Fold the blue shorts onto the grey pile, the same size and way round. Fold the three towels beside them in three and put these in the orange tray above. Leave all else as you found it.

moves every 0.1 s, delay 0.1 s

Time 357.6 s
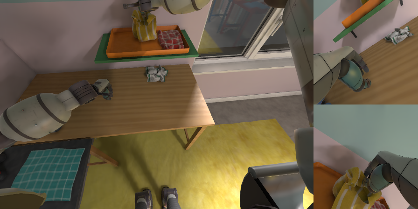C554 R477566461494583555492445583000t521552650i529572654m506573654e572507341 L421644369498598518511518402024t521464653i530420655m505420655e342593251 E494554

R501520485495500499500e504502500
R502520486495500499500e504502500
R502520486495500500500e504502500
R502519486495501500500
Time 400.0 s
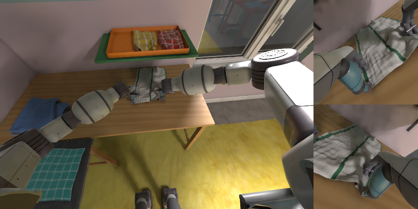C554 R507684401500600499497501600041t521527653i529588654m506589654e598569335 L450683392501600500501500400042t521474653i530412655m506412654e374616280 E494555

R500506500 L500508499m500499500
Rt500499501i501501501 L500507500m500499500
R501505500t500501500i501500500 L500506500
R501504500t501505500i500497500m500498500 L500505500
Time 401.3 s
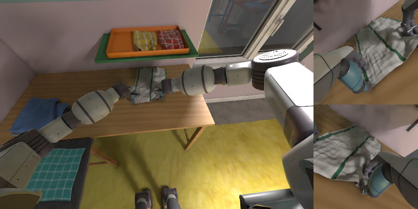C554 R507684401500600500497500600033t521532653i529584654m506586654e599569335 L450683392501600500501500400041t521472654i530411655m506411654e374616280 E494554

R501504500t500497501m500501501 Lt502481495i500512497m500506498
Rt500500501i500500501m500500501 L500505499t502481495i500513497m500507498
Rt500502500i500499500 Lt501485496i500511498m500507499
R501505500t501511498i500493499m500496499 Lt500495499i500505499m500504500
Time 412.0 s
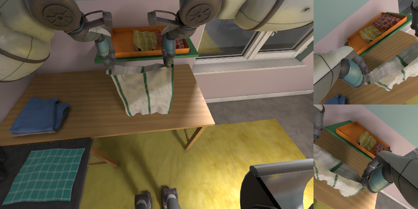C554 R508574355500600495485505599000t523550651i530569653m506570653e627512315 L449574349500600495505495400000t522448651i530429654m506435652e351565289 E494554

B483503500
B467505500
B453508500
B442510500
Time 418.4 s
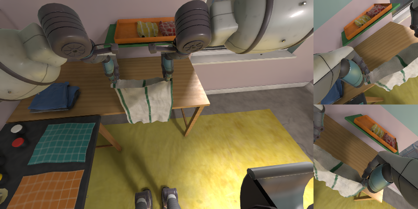C554 R509592351501600493485507599000t523550651i530569653m506570653e627518318 L449591345501600493505493400000t522448651i530429654m506435652e348572283 E494554

R500529499e498515504 L499528500
R500529499e498515505 L500529499
R500525500e498513504 L500525500
R501524500e500513503 L500524499
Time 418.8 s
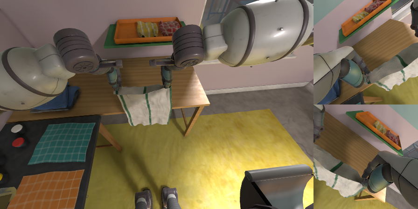C554 R508602351501600493485507599000t523550651i530569653m506570653e626524320 L449601345501600493505493400000t522448651i530429654m506435652e347577279 E494554

R500518500 L500518500
R500513500 L501513500
R500508499 L500508500
hold
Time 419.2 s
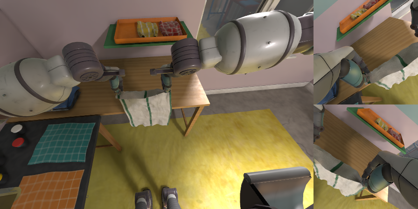C554 R509610351501600493485507599000t523550651i530569653m506570653e625529321 L449610345501600493505493400000t522448651i530429654m506435652e347580276 E494554

hold
hold
hold
hold
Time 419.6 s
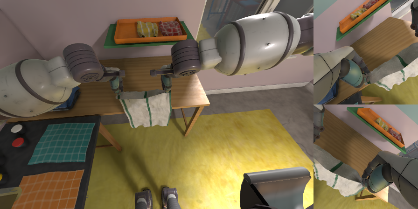C554 R509610351501600493485507599000t523550651i530569653m506570653e625529321 L449610345501600493505493400000t522448651i530429654m506435652e347581276 E494554

hold
hold
hold
hold
hold
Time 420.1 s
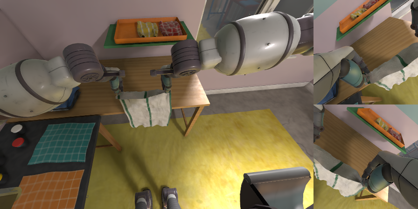C554 R509610351501600493485507599000t523550651i530569653m506570653e625529321 L449610345501600493505493400000t522448651i530429654m506435652e347581276 E494554

hold
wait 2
R500506500 L500506500
R500512501 L500513500501500501500
R500521501501500500500 L500521500
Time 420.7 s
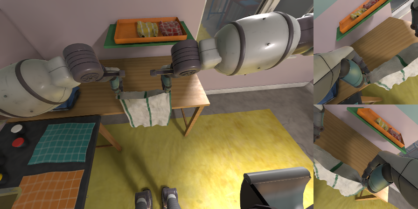C554 R509610351501600493485507599000t523550651i530569653m506570653e625529321 L449610345501600493505493400000t522448651i530429654m506435652e347581276 E494554

R500525501e497513504 L500525501501500500500
R500531501502500501500e496516504 L499530502502500500500e498509490
R499533502e496518504 L499533503e498510489
R499534503502501501500e496521504 L499534503502500500500e500511489
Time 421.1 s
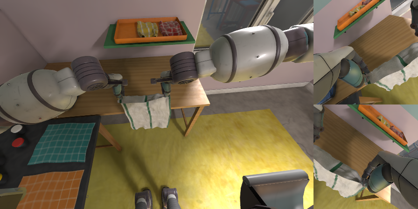C554 R509620351501600495485505599000t523550651i530569653m506570653e624535322 L449620345500600494505494400000t522448651i530429654m506435652e347585273 E494554

R499533505e495520504 L500534504502500500500e501513489
R500533506502500500500e495520503 L499533505502500500500e501512490
R500531506502500500500e495519503 L499531506503500500500e501512492
R500530506502500500500e496518503 L499531506
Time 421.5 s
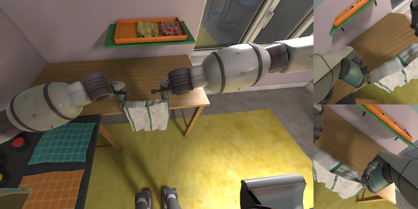C554 R508632353500600496486504599000t523550651i530569653m506570653e622543324 L449632347500600496505496400000t522448651i530429654m506435652e347590269 E494554

R499530506502500501500e495518503 L499530507502500500500
R499526509503500501500 L499527509502501500500
R499527510 L499527510502501500500
R499527514502500500500 L499527512502500500500
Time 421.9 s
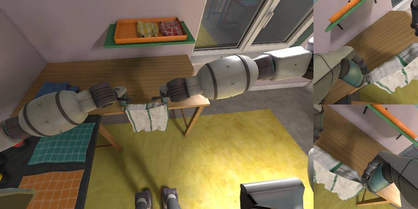C554 R508645356500600499485501599000t523550651i530569653m506570653e620549325 L448645350500600499504499400000t522448651i530429654m506435652e348594267 E494554

R498528517e492514504 L498527517
R498528521502500501500e491512505 L498527521502500500500
R497526525502500501500 L497527524502500500500
R498525528 L497526527502500500500
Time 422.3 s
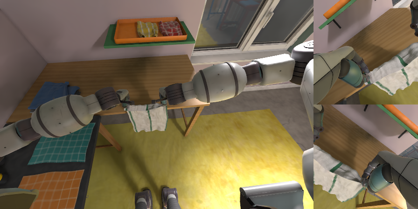C554 R507656363500600501485499599000t523550651i530569653m506570653e617555327 L448656357499600501504501400000t522448651i530429654m506435652e351598267 E494554

R497522529502500500500 L497523529502500500500e510507509
R497520530 L497519530502500500500
R497517530502500501500e488507505 L497517530502500500500
R497514530502500501500e489505506 L497513530502500500500
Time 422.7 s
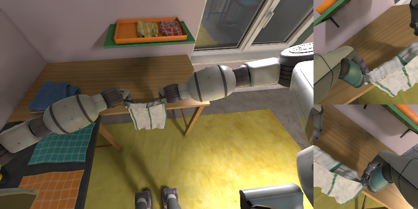C554 R506666374500600503485497599000t523550651i530569653m506570653e612560329 L446666368499600503504503400000t522448651i530429654m506435652e355602270 E494554

R497509530e490504506 L497509530502500500500
R498506529502500500500e490504505 L497506529502500500500
R497503530e490502505 L497504530503500500500
R497502531503500501500e489501505 L498502531
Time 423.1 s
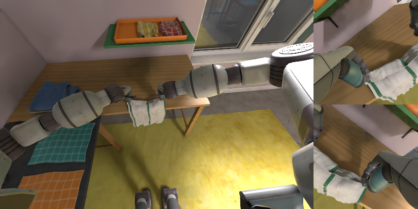C554 R505670384499600504485496599000t523550651i530569653m506570653e608562331 L446670378499600504504504400000t522448651i530429654m506435652e359604275 E494554

R497504531e489502506 L497504530502500500500
R497504531503500501500e488503506 L497503532502500500500
R497501533e488502506 L497502533503500500500
R497501533503500500500e486502506 L497501534
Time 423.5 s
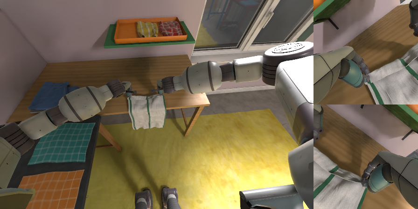C554 R504672397499600507485493599000t523550651i530569653m506570653e603562334 L444671391499600507504507400000t522448651i530429654m506435652e364604281 E494554

R497502534e485502507 L497502532502499500500
R497502534502500500500e485503506 L496502533503499500500
R497501534502500501500e485503506 L497501534503500500500
R497501534503500501500e484503506 L496501535
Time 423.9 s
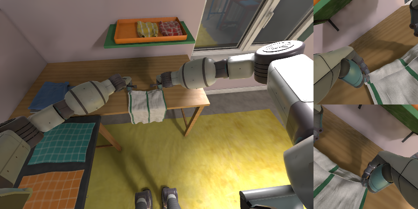C554 R503672412499600510485490598000t523550651i530569653m506570653e597563336 L443672406499600510504510401000t522448651i530429654m506435652e369604287 E494554

R497501534e483503506 L497501534502500500500
R497502533503500500500e482505506 L497502533503500500500
R496501533503500500500e482505506 L497501533503500500500
R496501532504500501500e482506505 L497500532504500500500
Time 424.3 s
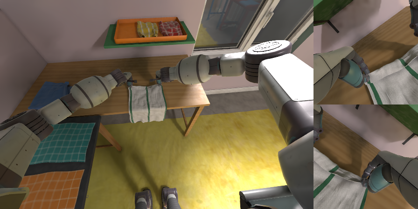C554 R501673426498599512485488598000t523550651i530569653m506570653e590564339 L442673420499599512504512401000t522448651i530429654m506435652e376603294 E494554

R497501532504500501500 L497501532504500500500
R498500532505501501500 L497500532505500500500
R497501532504500501500 L497501532505500500500
R497502532504500501500e479509504 L497502531505500501500
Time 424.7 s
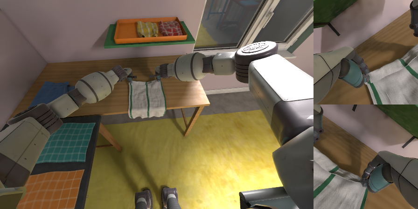C554 R500673439497599517485483597000t523550651i530569653m506570653e583567341 L440673434500599517504517402000t522448651i530429654m506435652e383603301 E494554

R496500533505500500500e477508505 L497501532505500501500
R497501532505500500500e476509504 L497501532505500500500
R497503531505500501500e475512503 L497503531504500500500
R497501532505500501500e474512502 L497501532504500500500
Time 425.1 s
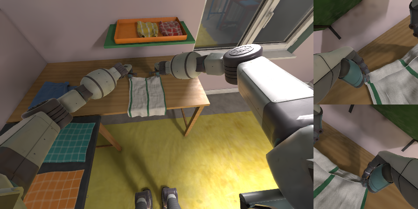C554 R499674452497598522485478596000t523550651i530569653m506570653e574570342 L439674446499597523504523403000t522448651i530429654m506435652e392602307 E494554

R497499532505501501500 L497499532505499501500
R497501529504501501500 L498502528504500501500
R497502525504500500500 L498502525504500500500
R498500521 L498500520503500500500
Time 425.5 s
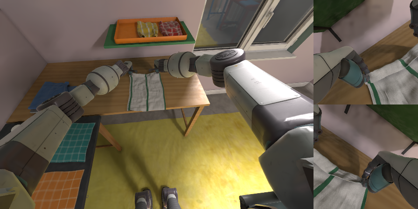C554 R498674464496596527486473595000t523551651i530569653m506570653e563574343 L438674458499596527504527404000t522448651i530429654m506435652e403600314 E494554

R499499516503500500500 L499501514
R499501508 L499500507502500501500
L500499503
hold
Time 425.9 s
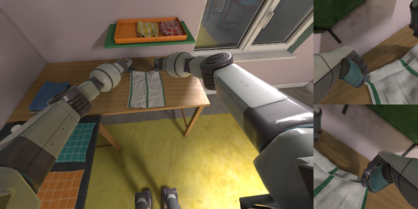C554 R497674471495595530486470594000t523551651i530569653m506570653e555578343 L437674466499595530504530405000t522448651i530429654m506435652e410598318 E494554

hold
hold
R500500500
hold
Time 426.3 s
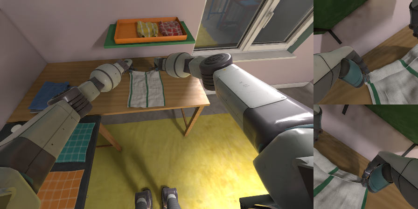C554 R497674472495595531486469594000t523551651i530569653m506570653e555578343 L437674466498595531503531405000t522448651i530429654m506435652e410598318 E494554

L500500500
hold
hold
R500496498 L500496498
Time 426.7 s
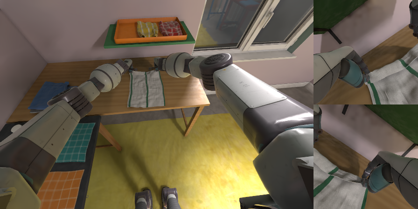C554 R497674472495595531486469594000t523551651i530569653m506570653e555578343 L437674466498595531503531405000t522448651i530429654m506435652e410598318 E494554

R500490495 L500490496
R501483492e521483504 L500484493e481496495
R502480488 L502480490500499499500
R503479485 L501479487
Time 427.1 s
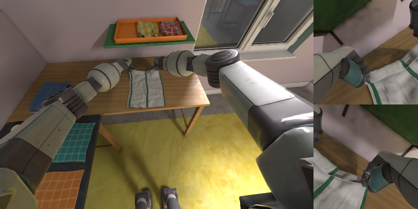C554 R497670469495595531486469594000t523551651i530569653m506570653e560575343 L437670464498595531504531405000t522448651i530429654m506435652e406598316 E494554

R502479481 L502480484
R502481479 L502482482499500500500
R503484478499499500500e527482499 L502484480
R504488475498499500500 L503487477498500500500
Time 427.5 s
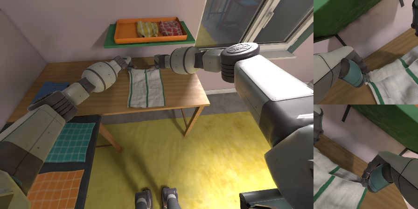C554 R498662462495595531486469594000t523551651i530569653m506570653e572568343 L438662457498595531505531405000t522448651i530429654m506435652e396598312 E494554

R504488473497500500500 L503490475
R504492471 L503491474497500499500e477498487
R504495472497500499500 L503495473e479498487
R504501472496500499500 L503500473497500499500
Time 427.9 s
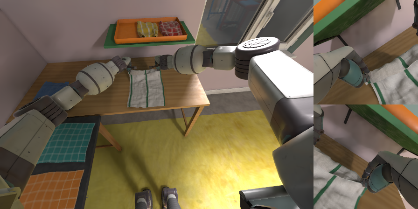C554 R500657451495596529486471595000t523551651i530569653m506570653e582563342 L439658447499596528505529404000t522448651i530429654m506435651e387599306 E494554

R504504472496501499500e515493496 L503506472496500500500
R504511471495501500500e513498496 L503510472495499500500
R504514473496501500500e512500496 L503512474496499500500
R503513476496500500500 L504512476496500499500
